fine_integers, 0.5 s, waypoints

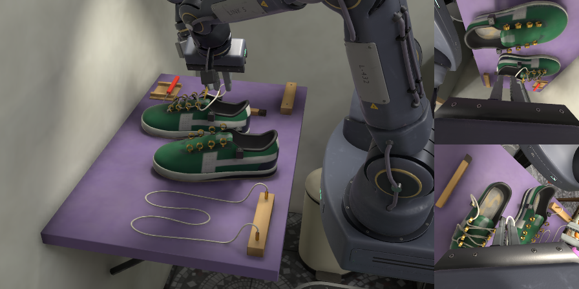R 451 -98 148, -34 18 -92, -56 75 35, 5. L 402 -3 198, -3 -50 -86, 100 1 -4, 13. Base. Camera 210 913 645, 18 -82 -54, -98 -22 0
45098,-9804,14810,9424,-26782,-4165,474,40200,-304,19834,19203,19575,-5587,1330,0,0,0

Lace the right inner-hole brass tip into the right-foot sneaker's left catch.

44336,-8548,14304,1166,-25629,-397,0,39260,363,20521,19552,19597,-4822,1329,20,-78,1
